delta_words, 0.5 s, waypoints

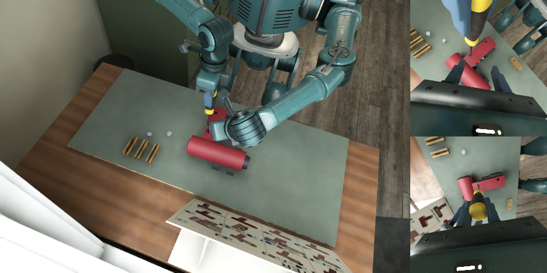R 35 603 505, 0 100 0, 35 0 94, 28. L 75 669 457, -17 79 59, 96 0 27, 60. Base. Camera 839, 3 85 53, 100 -3 0

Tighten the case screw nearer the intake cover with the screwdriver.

R right 0 ccw 52 close 10 L right 0 B500500501
